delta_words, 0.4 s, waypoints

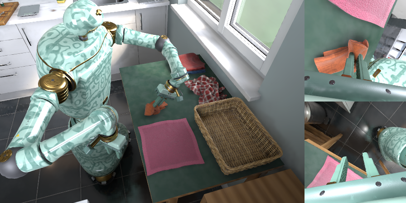R -160 707 398, 1 100 -1, -89 1 46, 36. L 9 793 729, -56 81 -18, -76 -59 -27, 7. Base. Camera 840, -1 72 69, 100 2 0

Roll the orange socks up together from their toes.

R right 0 L right 21 up 4 away 8 tipaway 2 ccw 1 tipright 5 open 17 B500500500
